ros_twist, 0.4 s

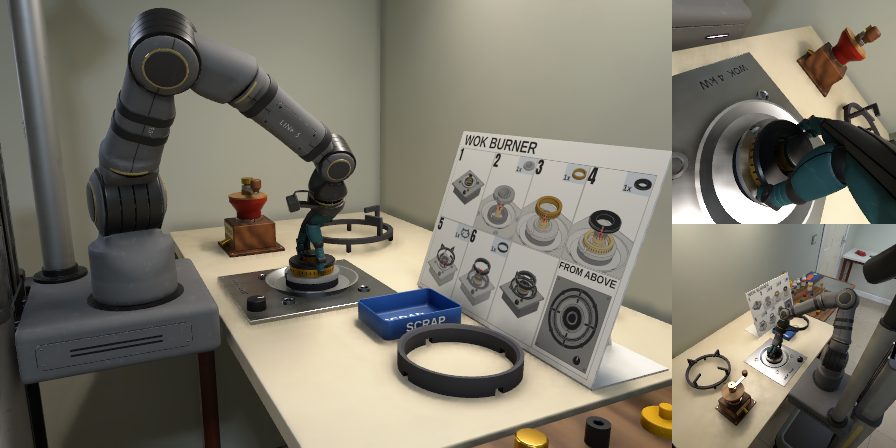R 375 0 915, 5 -15 -99, -2 99 -15, 80, tips 15 19 106, 19 112 89, 3 112 93. Base. Camera 31 -932 1222, 37 90 -23, 92 -38 -1

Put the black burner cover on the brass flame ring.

twist: {linear: {x: 0.000, y: 0.000, z: 0.000}, angular: {x: 0.00, y: 0.00, z: 0.00}}
gripper: {position: 0.081}
thumb: {thumb_x: 0.011, thumb_y: -0.095, thumb_z: 0.011}
index: {index_x: 0.007, index_y: 0.034, index_z: -0.029}
middle: {middle_x: 0.002, middle_y: 0.043, middle_z: -0.026}
cmd_vel: {linear: {x: 0.000, y: 0.000}, angular: {z: 0.000}}
